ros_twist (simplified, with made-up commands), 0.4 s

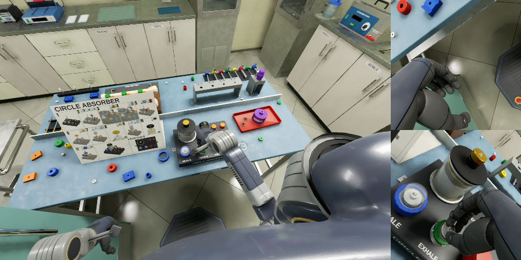R 410 -161 91, 0 0 -100, 99 12 0, 4, tips 16 37 124, 24 57 125, 6 56 125, -10 42 59, -22 40 54. L 157 252 93, -47 0 -88, -88 0 47, 40, tips 15 -19 124, 21 -75 125, 4 -74 126, -12 -75 122, -27 -77 109. Base. Head -18 56. Camera 98 -22 738, 53 -17 -83, -31 -95 0

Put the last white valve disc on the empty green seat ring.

right_twist: {linear: {x: -0.001, y: 0.000, z: -0.011}, angular: {x: 0.00, y: 0.00, z: 0.00}}
right_gripper: {position: 0.000}
right_thumb: {thumb_x: 0.000, thumb_y: 0.000, thumb_z: 0.000}
right_index: {index_x: 0.000, index_y: 0.000, index_z: 0.000}
right_middle: {middle_x: 0.000, middle_y: 0.000, middle_z: 0.000}
right_ring: {ring_x: 0.000, ring_y: 0.000, ring_z: 0.000}
right_little: {little_x: 0.000, little_y: 0.000, little_z: 0.000}
left_twist: {linear: {x: 0.000, y: 0.000, z: 0.000}, angular: {x: 0.00, y: 0.00, z: 0.00}}
left_gripper: {position: 0.040}
left_thumb: {thumb_x: 0.000, thumb_y: 0.000, thumb_z: 0.000}
left_index: {index_x: 0.000, index_y: 0.000, index_z: 0.000}
left_middle: {middle_x: 0.000, middle_y: 0.000, middle_z: 0.000}
left_ring: {ring_x: 0.000, ring_y: 0.000, ring_z: 0.000}
left_little: {little_x: 0.000, little_y: 0.000, little_z: 0.000}
cmd_vel: {linear: {x: 0.000, y: 0.000}, angular: {z: 0.000}}
head: {pan: 0.00, tilt: 0.00}
